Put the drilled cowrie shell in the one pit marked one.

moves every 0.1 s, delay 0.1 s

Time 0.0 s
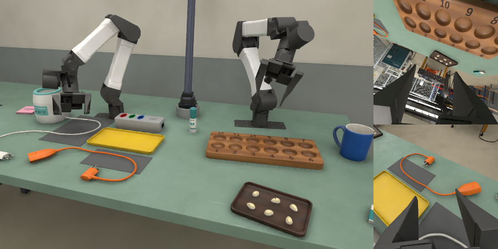C525 R406586458528556422413480455075 L565572453464568436593524473075

hold
L500501496500501500500
L499501490499503499492
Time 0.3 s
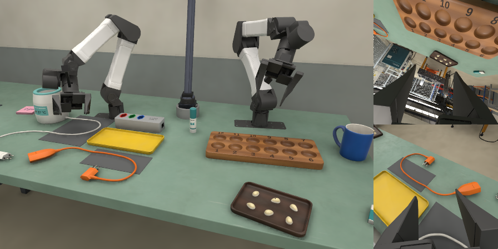C525 R406586458528556422413480455075 L565573453464568436593524473075

L498504480498507498500
L496508470498512497493
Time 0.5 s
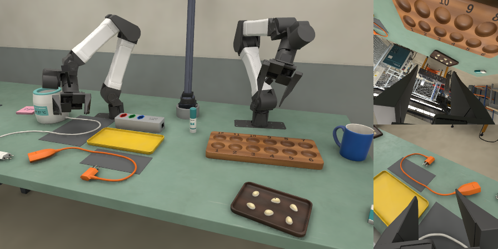C525 R406586458528556422413480455075 L565573450463568437593523470067

L494511460497516496500
L492511451496518495492
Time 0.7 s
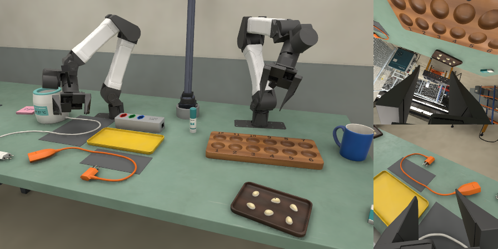C525 R406586458528556422413480455075 L565575444459568439590521462060

L491513445496520495500
L492515444496520496493
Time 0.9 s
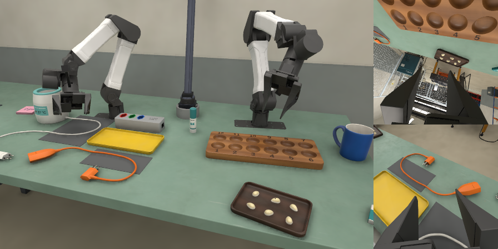C525 R406586458528556422413480455075 L563577433454568443585516451052

L493517445496520496500
L495518447496520495492
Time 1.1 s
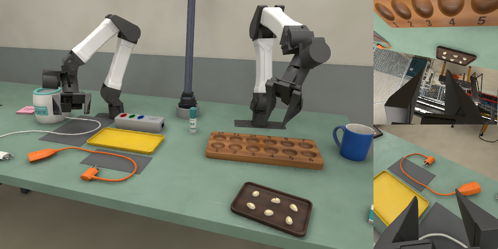C525 R406586458528556422413480455075 L562581422448568448578512439045

L494520448497521495500
L492520449497520495494
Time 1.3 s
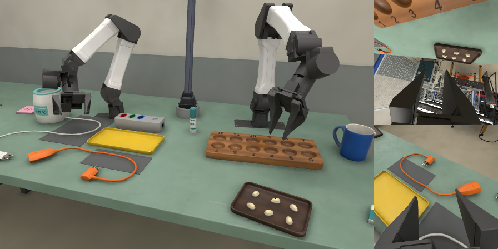C525 R406586458528556422413480455075 L562584411444569453569507428037

L491522453497519496500
L492524456498519496500
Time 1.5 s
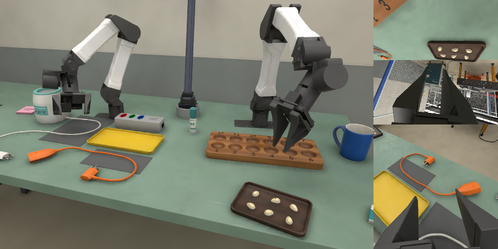C525 R406586458528556422413480455075 L560588401441570459559503420031

L493523463499517496500
L495519470499514497500
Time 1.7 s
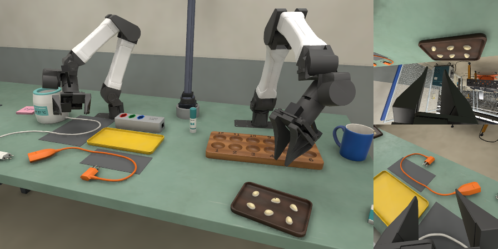C525 R406586458528556422413480455075 L559593392438571465549500413031

L496514480499510498500
L497509488500507499500
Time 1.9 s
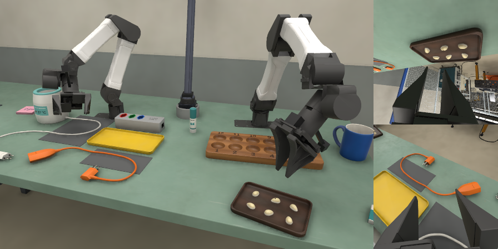C525 R406586458528556422413480455075 L559596386437572470541497409031

L497505495
L498503497500502500500
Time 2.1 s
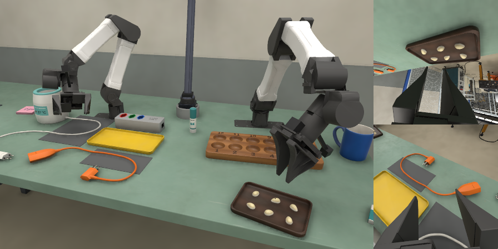C525 R406586458528556422413480455075 L559597385437572471538497408031

hold
hold
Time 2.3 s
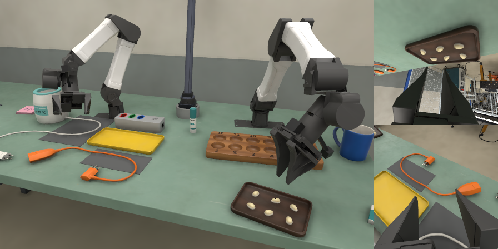C525 R406586458528556422413480455075 L559597384437572472537497407031

L496506499501503501500
L494512498501506501500
L492519496501510501500
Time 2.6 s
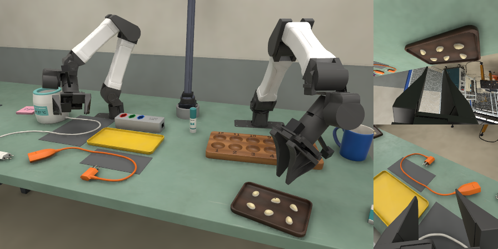C525 R406586458528556422413480455075 L558598384436572473536497407031

L492524494501512501500
L493523494501511501500
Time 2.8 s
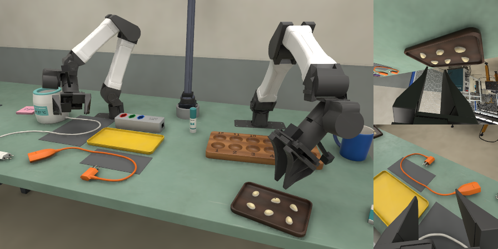C525 R406586458528556422413480455075 L557601383434572477531498405031

L495520496501509501500
L496514499501507501500
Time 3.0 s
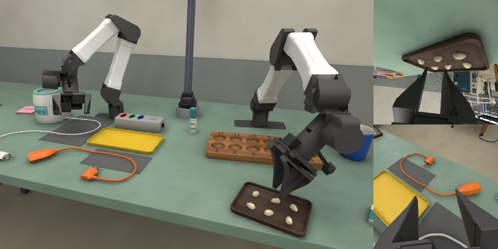C525 R406586458528556422413480455075 L556606382433572483523498403031

L497509500
L498505500501502500500
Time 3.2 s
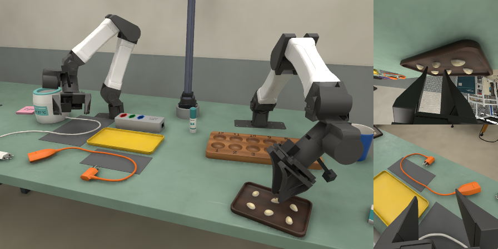C525 R406586458528556422413480455075 L556609381432572486519499402031

hold
hold
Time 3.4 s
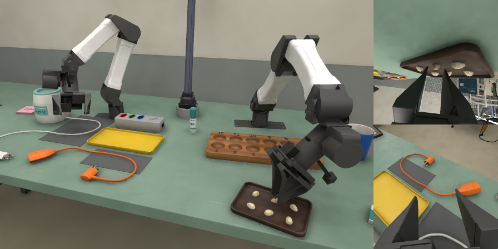C525 R406586458528556422413480455075 L556610381431572487518499402031

hold
L501503502
L504505503500500500497
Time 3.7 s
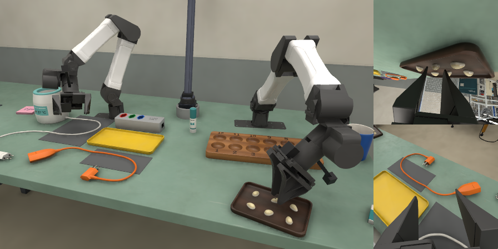C525 R406586458528556422413480455075 L556610381431572487517499402031

hold
L501503503501500500497
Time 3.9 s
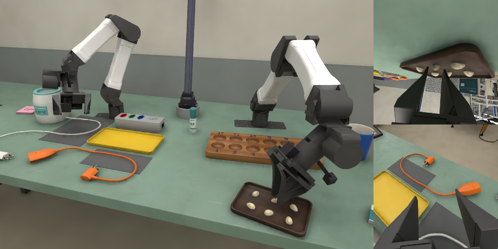C525 R406586458528556422413480455075 L556610381432572487517499402028

hold
L502500501500500500497
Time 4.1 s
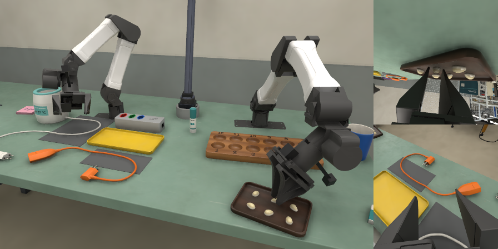C525 R406586458528556422413480455075 L556611382431572487517499402025

hold
L501500501500500500497
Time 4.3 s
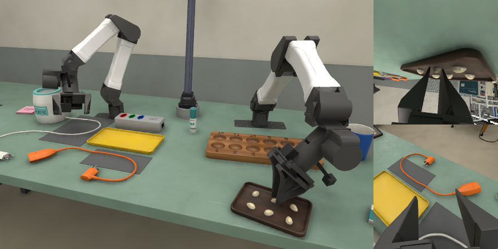C525 R406586458528556422413480455075 L556611382431572487517499402022

hold
L502500501501500500497
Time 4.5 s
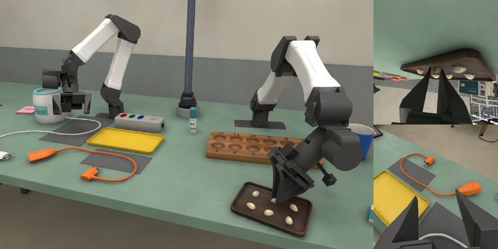C525 R406586458528556422413480455075 L556611382431572487517499401019

hold
L501500500500500500497
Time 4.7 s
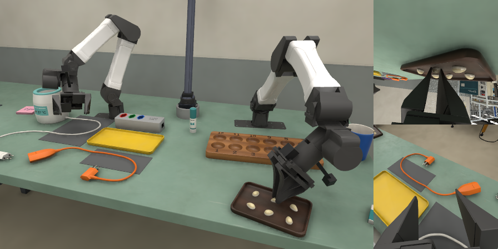C525 R406586458528556422413480455075 L556611382431572488517499401016

hold
hold
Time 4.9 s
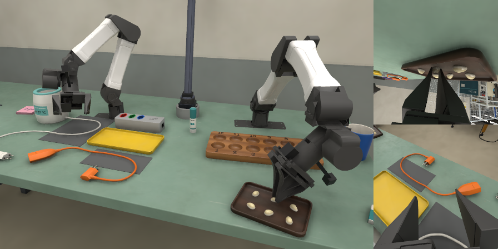C525 R406586458528556422413480455075 L556611382431572488517500401014

hold
L501495502
L499488505
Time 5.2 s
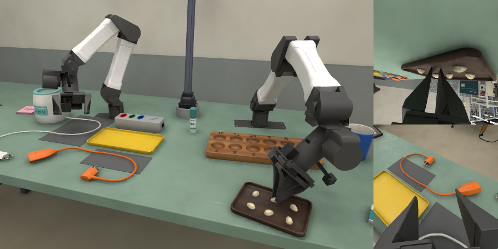C525 R406586458528556422413480455075 L556611382431572488517499401014

L496479513
L493472522500501499500
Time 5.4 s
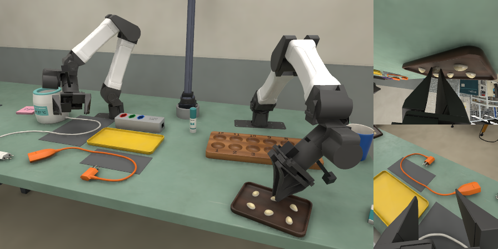C525 R406586458528556422413480455075 L556610383431572488517500401014

L486469534
L480472544
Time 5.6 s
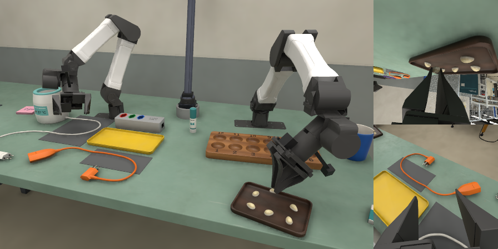C525 R406586458528556422413480455075 L555605387432572488517500401014

L477479552500501499500
L477486553500502498500
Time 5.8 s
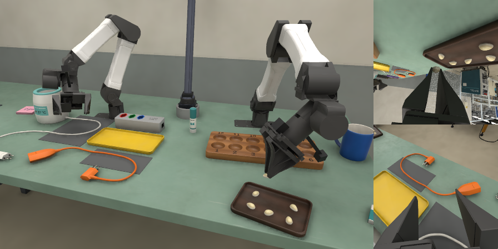C525 R406586458528556422413480455075 L551599395432572489516500401014

L478492554
L479495554
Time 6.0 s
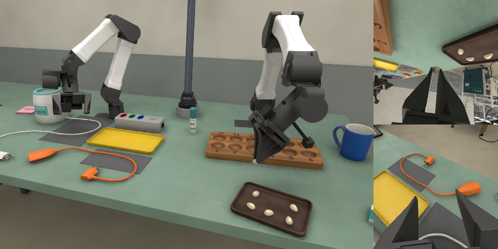C525 R406586458528556422413480455075 L545595405432573490514499401014

L479498553500501499500
L479500551500501498500
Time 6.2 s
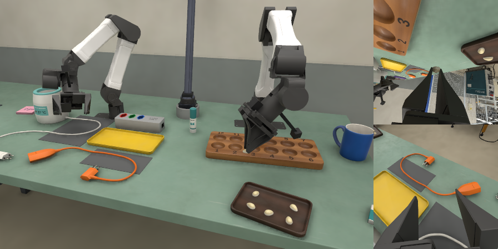C525 R406586458528556422413480455075 L541594416432573490514500401014

L481504548500501498500
L483507544
